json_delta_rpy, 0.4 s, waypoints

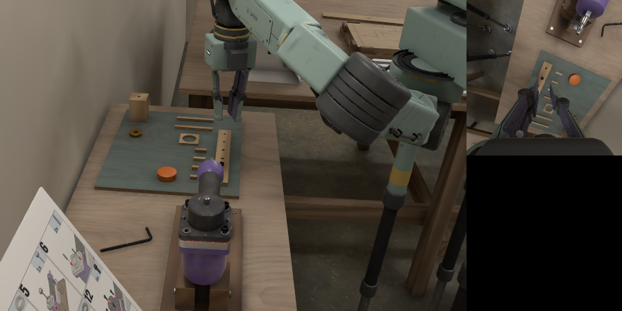R 546 -159 168, 0 1 -100, 100 1 0, 21. Camera 898 758 666, -32 -79 -52, -94 34 6

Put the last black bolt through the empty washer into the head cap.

{"arm": {"position": {"x": -6.3, "y": -17.3, "z": -97.5}, "rotation": {"roll": -0.5, "pitch": -0.1, "yaw": 0.0}}}
